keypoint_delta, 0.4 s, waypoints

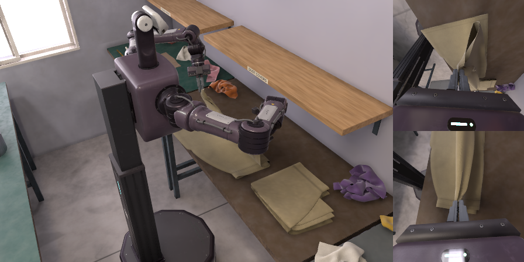R 182 1026 1273, -30 87 38, 78 0 63, 3. L -39 951 1630, 7 86 -50, 99 -1 13, 3. Base. Camera 1176, -4 59 80, 100 7 0

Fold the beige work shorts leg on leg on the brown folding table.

R485512501500505480489505479 L489520480461508507470508519 B500500500
